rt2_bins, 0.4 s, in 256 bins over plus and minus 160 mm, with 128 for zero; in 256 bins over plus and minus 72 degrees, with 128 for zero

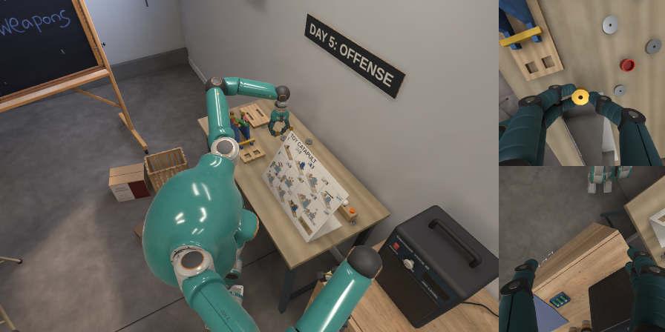R 453 -239 339, 0 0 -100, 0 100 0, 126, tips 0 -75 146, 12 74 147, -12 74 147. L 241 599 180, -1 0 -100, 97 25 -1, 17, tips 0 17 145, 12 -17 146, -12 -16 146. Base. Camera 242 -544 1204, -9 66 -75, 99 12 -1

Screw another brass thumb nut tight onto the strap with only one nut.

0 128 128 128 128 128 128 0 128 128 128 128 128 128 128 128 128 109 164 150 128 128 128 251 128 128 128 128 128 128 128 128 128 128 128 128
